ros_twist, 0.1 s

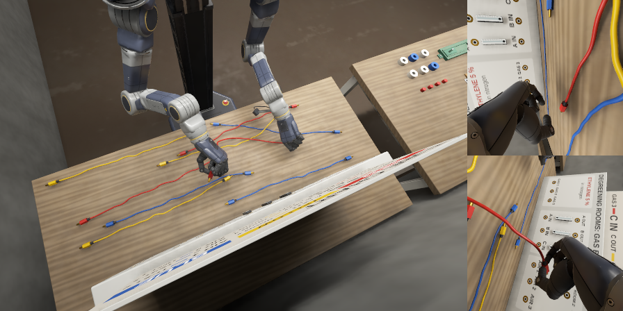R 543 -166 158, 62 -43 -65, 55 83 -3, 3, tips 22 34 107, 18 58 108, 6 45 62, -10 43 55, -22 42 50. L 513 224 49, 37 68 -64, -88 48 0, 12, tips 17 -28 107, 17 -66 108, 7 -44 74, -10 -40 66, -21 -39 60. Base. Camera 685 -216 868, -24 20 -95, 39 92 9

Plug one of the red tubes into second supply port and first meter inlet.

right_twist: {linear: {x: 0.000, y: 0.000, z: 0.000}, angular: {x: 0.00, y: 0.00, z: 0.00}}
right_gripper: {position: 0.000}
right_thumb: {thumb_x: 0.000, thumb_y: 0.000, thumb_z: 0.000}
right_index: {index_x: 0.000, index_y: 0.000, index_z: 0.000}
right_middle: {middle_x: 0.000, middle_y: 0.000, middle_z: 0.000}
right_ring: {ring_x: 0.000, ring_y: 0.000, ring_z: 0.000}
right_little: {little_x: 0.000, little_y: 0.000, little_z: 0.000}
left_twist: {linear: {x: 0.008, y: 0.001, z: -0.145}, angular: {x: 0.08, y: 0.27, z: -0.09}}
left_gripper: {position: 0.012}
left_thumb: {thumb_x: 0.000, thumb_y: 0.000, thumb_z: 0.000}
left_index: {index_x: 0.000, index_y: 0.000, index_z: 0.000}
left_middle: {middle_x: 0.000, middle_y: 0.000, middle_z: 0.000}
left_ring: {ring_x: 0.000, ring_y: 0.000, ring_z: 0.000}
left_little: {little_x: 0.000, little_y: 0.000, little_z: 0.000}
cmd_vel: {linear: {x: 0.000, y: 0.000}, angular: {z: 0.00}}
